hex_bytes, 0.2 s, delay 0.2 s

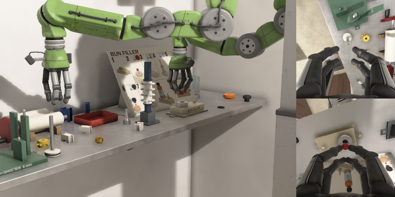R 133 362 1921, 0 100 0, -83 0 -56, 12, tips 18 -14 146, 18 14 146, -18 6 146, -18 -6 146. L -277 283 1373, 0 100 0, -50 0 87, 32, tips 18 24 146, 18 -24 147, -18 -24 147, -18 24 147. Base. Camera 466, 0 20 98, 100 0 0

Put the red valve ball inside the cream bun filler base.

7E67F78C3800800800FFF800800800800800800800800800800800800800800800800800800BFE800800800800800800800800800800800800800800800
